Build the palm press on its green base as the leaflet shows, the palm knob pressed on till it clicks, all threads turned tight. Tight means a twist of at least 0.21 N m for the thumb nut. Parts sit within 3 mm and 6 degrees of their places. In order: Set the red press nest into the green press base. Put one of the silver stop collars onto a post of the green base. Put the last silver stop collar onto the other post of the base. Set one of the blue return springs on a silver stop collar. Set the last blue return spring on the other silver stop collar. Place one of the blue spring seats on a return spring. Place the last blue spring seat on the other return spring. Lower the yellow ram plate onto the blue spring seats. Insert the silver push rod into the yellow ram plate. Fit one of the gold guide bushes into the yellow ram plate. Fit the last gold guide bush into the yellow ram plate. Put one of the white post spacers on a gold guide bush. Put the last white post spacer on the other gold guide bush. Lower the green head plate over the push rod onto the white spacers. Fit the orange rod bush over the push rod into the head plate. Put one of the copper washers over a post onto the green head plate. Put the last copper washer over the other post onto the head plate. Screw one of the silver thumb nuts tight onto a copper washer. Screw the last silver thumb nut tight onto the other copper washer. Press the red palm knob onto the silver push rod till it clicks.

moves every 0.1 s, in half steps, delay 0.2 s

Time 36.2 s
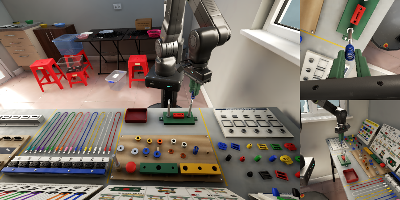C540 R545594372506600503453500588017e534472438

R498530502
R498542502
R498548502
R498548500
R498548500
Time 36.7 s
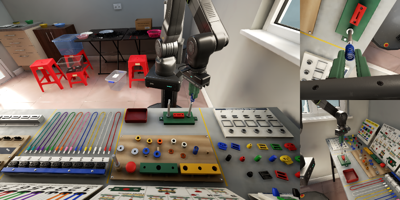C540 R545599373507600504453500588017e535474434

R498566500
R498560500
R500548502
R500546502
R500538502
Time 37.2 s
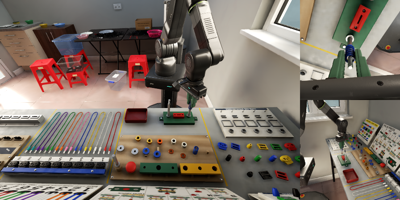C540 R544613372507600504453500588017e539479424

R500530502
R500514502
R500504502
hold
hold
